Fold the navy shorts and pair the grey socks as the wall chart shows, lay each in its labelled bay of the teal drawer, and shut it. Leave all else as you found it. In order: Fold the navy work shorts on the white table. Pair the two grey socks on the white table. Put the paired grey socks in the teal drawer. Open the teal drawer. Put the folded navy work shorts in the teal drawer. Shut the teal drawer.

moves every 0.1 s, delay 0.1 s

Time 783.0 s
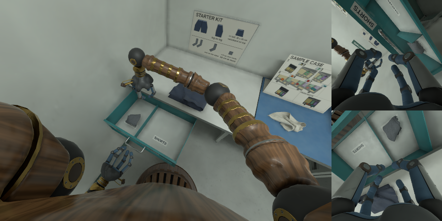C558 R462664382499600500529500596058t500480679i533500679m500557679r467500679e556612338 L432705297551506586497600494057t500520679i533500679m500444679r467500680e433634165 E510558

R529497503500498500500 L502471513498500502500e504492494
R530497504500497500500e526496500 L504471518498500502500e501495497
R530497504500497500500e529487503 L505473522498499501500
R531497505499498500500e528488502 L507476524498499501500e500503502
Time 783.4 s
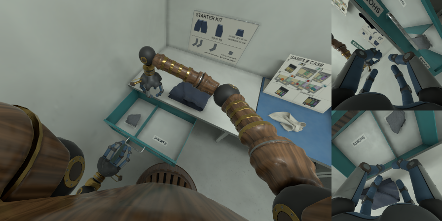C558 R475663384499600500526500597058t500480679i533500679m500557679r467500679e567612337 L432692303551510586495599491057t500520679i532500679m500444679r467500679e436631163 E510558

R532497505499497500500e525495498 L508480524498500501500e496506504
R533498505500497500500e524500496 L509484523497500502500
R533498505500498500500e524500495 L511488522497500502500
R533498505500498500500 L512489522497500502500
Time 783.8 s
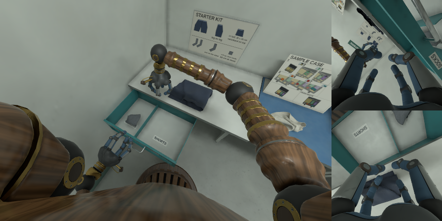C558 R487662386499600500522500598058t500480679i533500679m500557679r467500679e579609337 L434684313550514585493599488057t500520679i532500679m500444679r467500679e433632164 E510558

R534498505500497500500 L513490523496500503500
R535499505500497499500 L514492524495499503500
R535499506500498499500 L514493525496499502500
R531499505500498500500e520497494 L513494522497500502500
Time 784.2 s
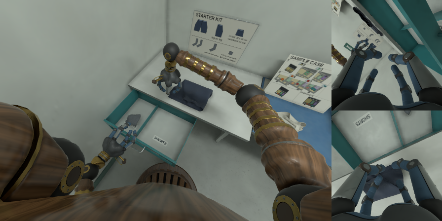C558 R503662389499600500517500598058t500480679i533500679m500557679r467500679e590610333 L440680325550522584489597481057t500520679i532500679m500444679r467500679e422635167 E510558

R525499504500498500500 L512496518497500502500
R519499503 L509497514
R514499502500499500500 L506499509499499501500e493509509
R508499500 L503499504
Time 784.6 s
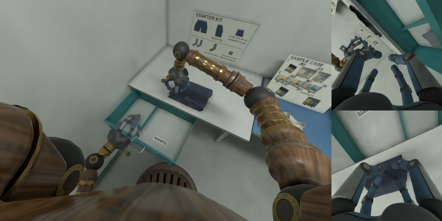C558 R515662391499600500515500599058t500480679i533500679m500557679r467500679e598610330 L445679334549527583487596477057t500520679i532500679m500444679r467500679e415640173 E510558

hold
L500499499
hold
L501499500
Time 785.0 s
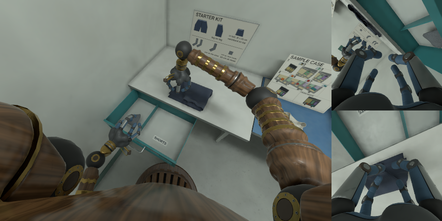C558 R517662392499600500514500599058t500480679i533500679m500557679r467500679e599609330 L446678335548528583486596476057t500520679i532500679m500444679r467500679e414640174 E510558

R502499500 L502499503499501501500
R504499501 L505497507498501501500
R506499502500499500500 L508496513497500502500
R508499502 L510494518496500503500
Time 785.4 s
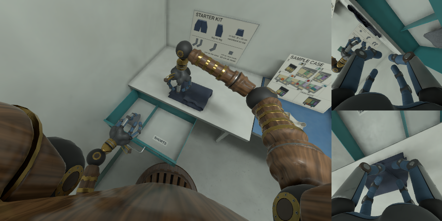C558 R518662392499600500514500599058t500480679i533500679m500557679r467500679e600609330 L448678338549530582485595474057t500520679i532500679m500444679r467500679e414642176 E510558

R510500503 L512492522495500503500
R511500503500499499500 L514492525495500503500
R512500504 L515492527494500504500
R512499504500499500500 L515492527494500504500
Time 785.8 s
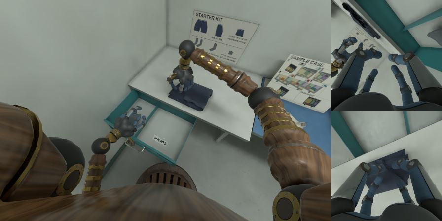C558 R522662394500600500512500599058t500480679i533500679m500557679r467500679e601609329 L453675348547538580481593467057t500520679i532500679m500444679r467500679e419654186 E510558

R511499504e506495499 L514492527494500504500
R511500504500499500500 L515493526493500504500
R511500505 L516494525492500504500
R510501505500499500500 L516494525492500505500
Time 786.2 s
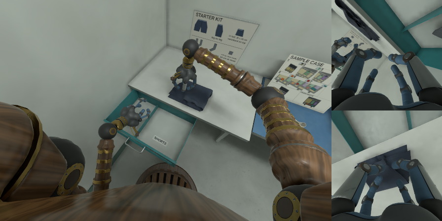C559 R527662396500600499511501599058t500480679i533500679m500557679r467500679e604608328 L459673361544549575475587458057t500520679i532500679m500444679r467500679e425667205 E510558

R510500505500498500500 L516493525492500505500
R510500505 L516494525491500505500
R510501505 L516494525491500506500
R510501505501499500500 L516494525491500506500
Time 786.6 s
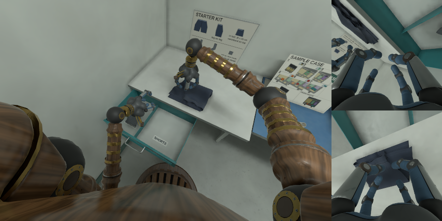C559 R531663399500600499509501600058t500480679i533500679m500557679r467500679e605607327 L465671370541559569470580449057t500520679i532500679m500444679r467500679e430676229 E510558

R509501505 L516495525491500505500
R509500505500499499500 L516495524491500505500
R508500505500499499500 L515495524491500505500
R508501506500499500500 L516495524492501505500
